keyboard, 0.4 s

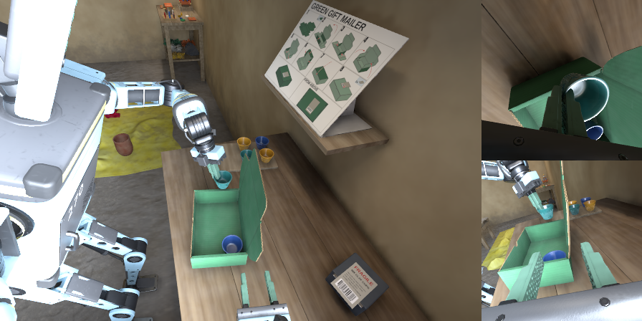R 76 615 220, -11 14 98, 99 0 11, 50. L -51 641 586, 27 95 -14, 85 -31 -42, 3. Base. Camera 1553, 4 69 72, 100 -6 0

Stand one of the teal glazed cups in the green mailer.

L> d23 f4 s91 k1 e8 x3
